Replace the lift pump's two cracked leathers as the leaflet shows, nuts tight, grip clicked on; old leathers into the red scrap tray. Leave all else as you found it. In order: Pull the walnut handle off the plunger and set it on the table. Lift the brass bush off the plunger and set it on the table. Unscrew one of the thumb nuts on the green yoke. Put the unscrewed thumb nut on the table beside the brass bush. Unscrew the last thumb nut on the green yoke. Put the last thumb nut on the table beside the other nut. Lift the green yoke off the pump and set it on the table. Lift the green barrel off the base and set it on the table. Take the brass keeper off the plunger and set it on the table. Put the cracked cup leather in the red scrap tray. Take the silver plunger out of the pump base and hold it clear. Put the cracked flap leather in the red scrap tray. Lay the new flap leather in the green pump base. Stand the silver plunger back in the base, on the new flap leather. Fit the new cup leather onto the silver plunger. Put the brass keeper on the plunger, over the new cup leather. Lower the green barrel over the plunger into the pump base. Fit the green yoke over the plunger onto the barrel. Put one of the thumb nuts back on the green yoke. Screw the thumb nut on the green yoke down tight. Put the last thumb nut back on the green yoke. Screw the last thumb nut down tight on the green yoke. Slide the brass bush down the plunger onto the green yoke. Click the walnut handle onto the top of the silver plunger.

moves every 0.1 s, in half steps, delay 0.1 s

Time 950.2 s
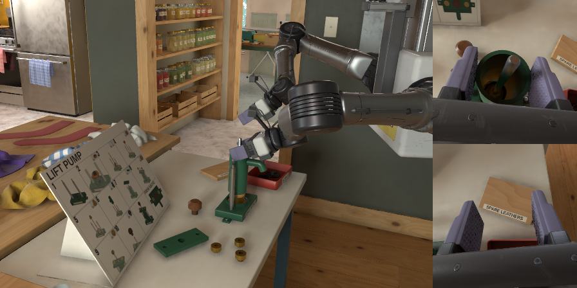C519 R527602609427562529537500593057e574536667 L517610541417545533537500593058e551551453

L502530500
L500526500
L500522498
hold
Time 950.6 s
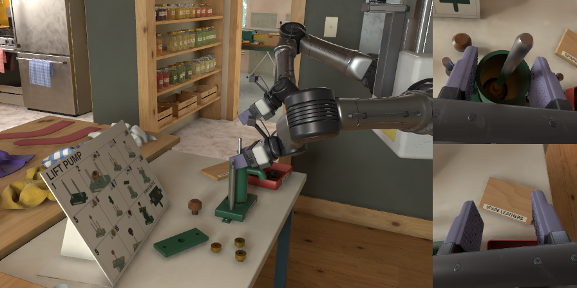C519 R527602609427562529537500593057e574537667 L517616541417546533537500593058e550556454

hold
L500498500
hold
L500500500500500500510
L500500500500500500508
hold
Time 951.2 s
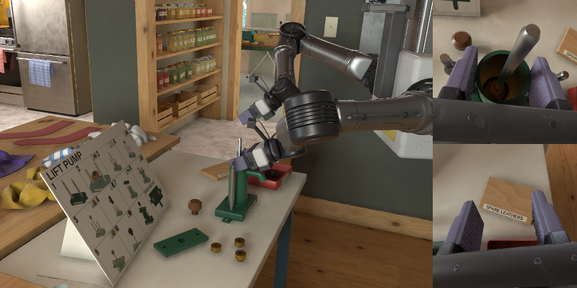C519 R527602609427562529537500593057e574537667 L517617541417546533537500593058e550557454

hold
L500500500
hold
hold
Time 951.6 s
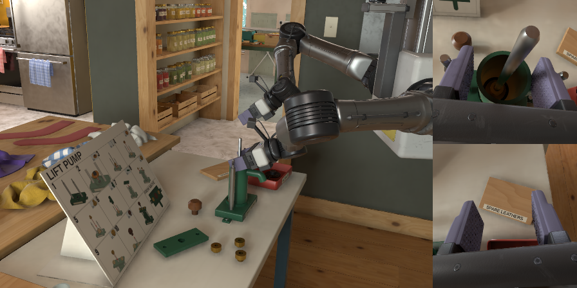C519 R527602609427562529537500593057e574537667 L517617541417546533537500593066e550557454

hold
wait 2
L520490492
L540478483
L553472478
